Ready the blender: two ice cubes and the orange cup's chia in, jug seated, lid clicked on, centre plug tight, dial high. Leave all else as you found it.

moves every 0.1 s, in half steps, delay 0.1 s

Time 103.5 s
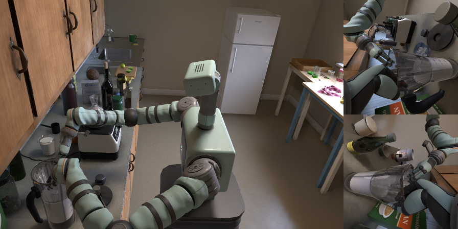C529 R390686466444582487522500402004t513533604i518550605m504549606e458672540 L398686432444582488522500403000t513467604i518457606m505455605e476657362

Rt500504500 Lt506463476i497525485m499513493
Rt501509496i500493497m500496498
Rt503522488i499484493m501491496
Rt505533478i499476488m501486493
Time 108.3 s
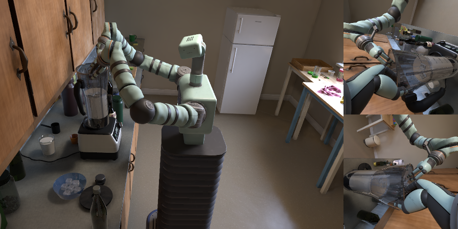C529 R409617569444582486524500403000t514537603i517547604m502548605e454627643 L417617535444582487523500403000t513466604i518457605m502455605e481618468

B500477500
Rm496489494 B500486500
Lt505464477m503515492
hold
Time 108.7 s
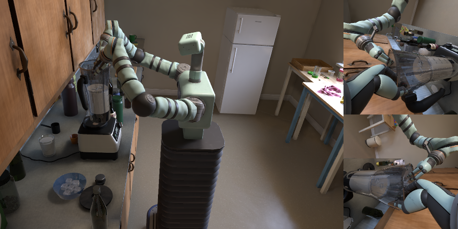C529 R408617578444582486523499403000t513537603i517547604m505547605e454627650 L417617544444582487523500403000t513466604i518457605m502455605e481618475

Rm501486492
hold
hold
hold
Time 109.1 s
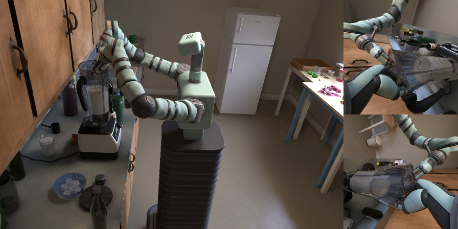C529 R409617575444582487524500403000t512537603i517547604m501548605e454627650 L417617540444582487523501403000t513466604i518457605m502455605e481618474

R507492513 L507490513
hold
R508492501500500500500
hold
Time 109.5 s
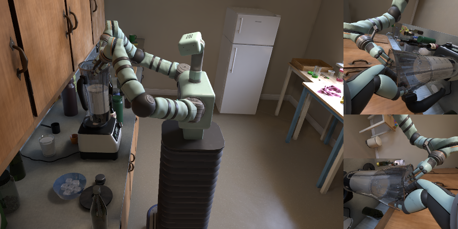C529 R409617576444582486524500403000t512536603i517547604m501548605e454627650 L417617542444582487523500403000t513466604i518457605m502455605e481618475

hold
hold
hold
hold
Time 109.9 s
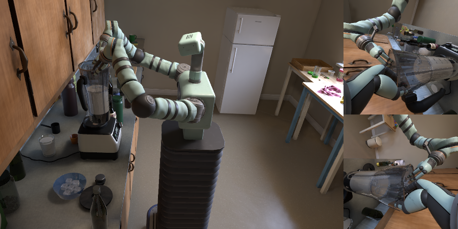C529 R409617575445582486524500403000t512536603i517547604m501548605e454627650 L417617541444582487523501403000t513466604i518457605m502455605e481618475

hold
hold
hold
hold
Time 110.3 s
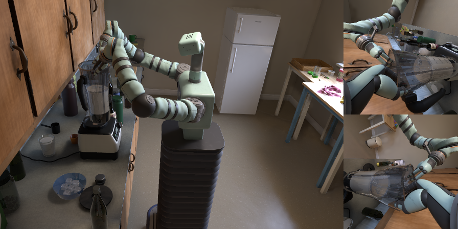C529 R409617576445582486524500403000t512536603i517547604m501548605e454627650 L417617542444582487523500403000t513466604i518457605m502455605e481618475

hold
hold
hold
hold
